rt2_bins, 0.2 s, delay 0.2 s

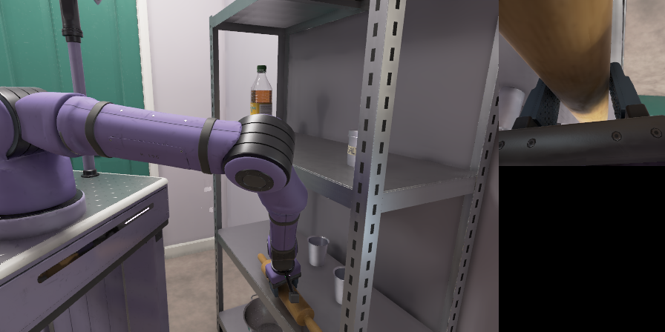R 708 301 618, 0 37 -93, -81 -54 -22, 55. Camera 795 -520 1206, -23 94 -24, 97 24 1

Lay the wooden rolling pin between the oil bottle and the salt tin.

0 121 124 139 128 129 133 131
